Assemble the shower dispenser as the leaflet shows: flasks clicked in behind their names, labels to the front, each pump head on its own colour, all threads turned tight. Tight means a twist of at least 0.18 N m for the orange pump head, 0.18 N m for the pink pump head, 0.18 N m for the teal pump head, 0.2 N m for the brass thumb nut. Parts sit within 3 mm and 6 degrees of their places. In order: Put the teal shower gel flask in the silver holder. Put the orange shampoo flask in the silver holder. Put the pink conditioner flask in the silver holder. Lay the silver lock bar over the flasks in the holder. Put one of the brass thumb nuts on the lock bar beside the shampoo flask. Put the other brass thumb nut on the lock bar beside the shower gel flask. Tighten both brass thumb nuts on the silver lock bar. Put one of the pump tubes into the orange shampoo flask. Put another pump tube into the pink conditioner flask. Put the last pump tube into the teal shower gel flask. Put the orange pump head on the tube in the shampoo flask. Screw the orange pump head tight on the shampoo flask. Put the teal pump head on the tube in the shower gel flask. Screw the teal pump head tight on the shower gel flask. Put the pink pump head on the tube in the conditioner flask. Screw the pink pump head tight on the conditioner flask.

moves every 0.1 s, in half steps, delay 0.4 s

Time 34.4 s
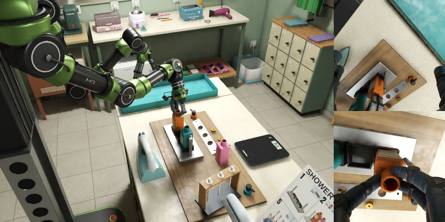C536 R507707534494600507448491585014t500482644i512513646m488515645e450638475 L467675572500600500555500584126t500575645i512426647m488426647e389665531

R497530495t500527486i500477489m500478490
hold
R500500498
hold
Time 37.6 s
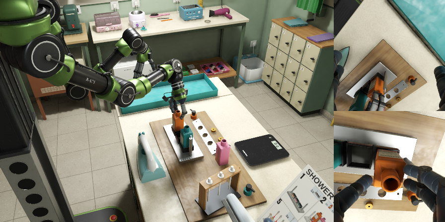C536 R507708534495600507448491585043t500468646i512528646m488528647e450638476 L467675572500600500555500584126t500575645i512426647m488426647e389665531

R560428434500504502500
R578460417500504502500
R587484409498506500500
R591500408498506500500
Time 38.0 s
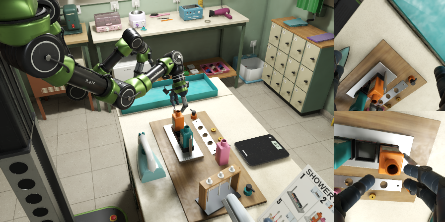C536 R509695532495600507449491585040t500471645i512528646m488528647e450640474 L467674572500600500555500584126t500575645i512426647m488426647e389665531

R591504408498506500500
R589506408
R589506408500506500500
R589506406
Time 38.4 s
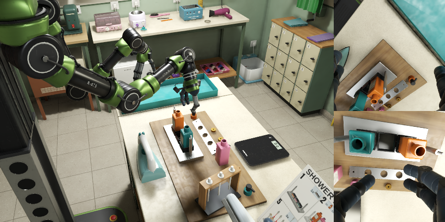C536 R522688519495600507451491587040t500471645i512528646m488528647e455640469 L467675572500600500555500584126t500575645i512426647m488426647e389665531

R591506406500506500500
R589506408498506498500
R586508413
R565518431498504498500
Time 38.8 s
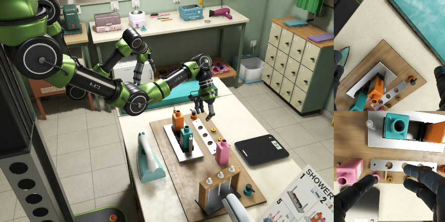C536 R538689503494600507454491588040t500471645i512528646m488528647e463638463 L467674572500600500555500584126t500575645i512426647m488426647e389665531

R544528451
R520524474
hold
hold
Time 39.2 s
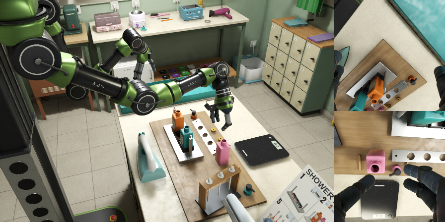C536 R553691488495600507456492590040t500471645i512528646m488528647e472633458 L467674572500600500555500584126t500575645i512426647m488426647e389665531

hold
hold
hold
hold
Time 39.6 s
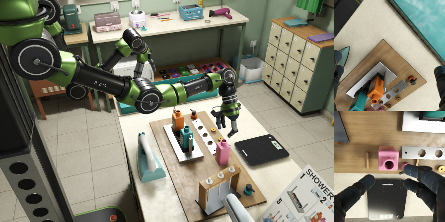C536 R558695484495600506457492590040t500471645i512528646m488528647e476630456 L467674572500600500555500584126t500575645i512426647m488426647e389665531

hold
R496498499
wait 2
R498504500 L498504500
R498516500e506510501 L498518498e504518501
R498534498e506528501 L498534498e504536501
R497548497e504544501 L498548498e504550501
R498550498e504548501 L498548500e504552501
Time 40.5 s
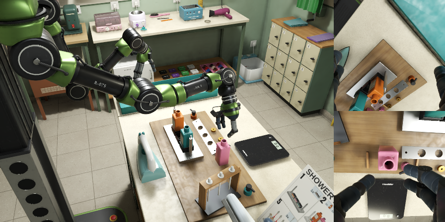C536 R557695484495600506457492590040t500471645i512528646m488528647e476630456 L467674572500600500555500584126t500575645i512426647m488426647e389665531

R498540498e504540501 L498540500e506546501
Re504524501 L496524499e506528501
R496508499
R496500499
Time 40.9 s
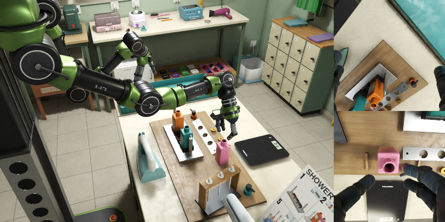C536 R557700484495600506457492590040t500471645i512528646m488528647e476635456 L467680572500600500555500584126t500575645i512426647m488426647e389670531

hold
hold
hold
R498514500
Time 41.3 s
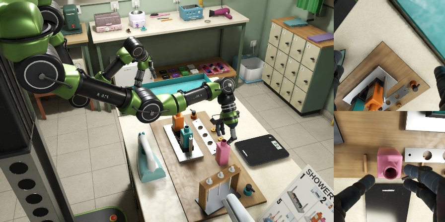C536 R558705484495600506457492590040t500471645i512528646m488528647e476641456 L467685572500600500555500584126t500575645i512426647m488426647e389676531

R498528500
R498540500
R498538500502502500500
R498528500
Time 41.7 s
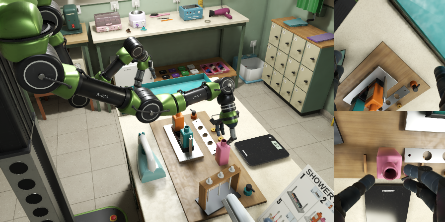C536 R558705484495600506457492590040t500471645i512528646m488528647e476640456 L467685572500600500555500584126t500575645i512426647m488426647e389676531

hold
R498502500500500500500
hold
hold
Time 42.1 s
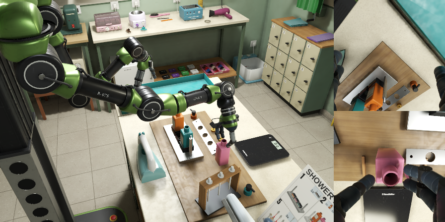C536 R558711485495600506457492590040t500471645i512528646m488528647e477639457 L467685572500600500555500584126t500575645i512426647m488426647e389676531

hold
Rt500505500i500495500m500495500
hold
Rt500505500i500495500m500495500
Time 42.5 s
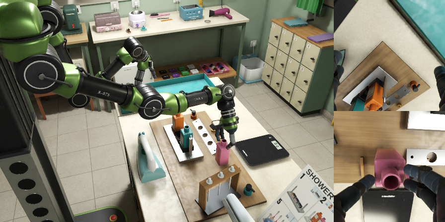C536 R558713485495600507458492590040t500471645i512528646m488528647e478637457 L467685572500600500555500584126t500575645i512426647m488426647e389676531

R497498497t500505500i500495500m500495500
Rt500505500i500495500m500495500
Rt500505500i500495500m500495500
Rt500505500i500495500m500495500
Rt500505500i500495500m500495500
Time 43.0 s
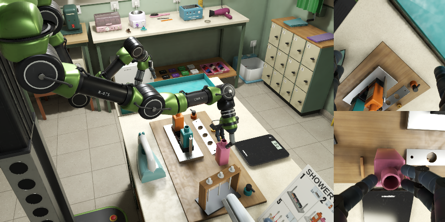C536 R558713485495600507458492590031t500475645i512524646m488523647e478637457 L467685572500600500555500584126t500575645i512426647m488426647e389676531

Rt500499500i500495500m500498500
Rt500511496i500492497m500491497
Rt500523489i500483493m500483493
Rt500532482i500477489m500476489
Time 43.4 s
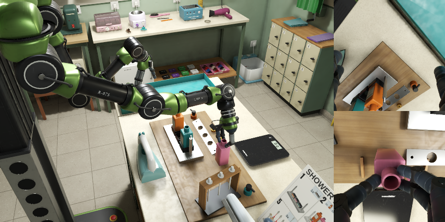C536 R558713485495600507458492590020t500481645i512519647m488518647e478637457 L467685572500600500555500584126t500575645i512426647m488426647e389676531

R496484499500498500500i500477489m500477489
R494460499t500529484i500475488m500476488 L498498498
R486430507500488498500t500527485
R474404517500476498500
R454398530498458498500
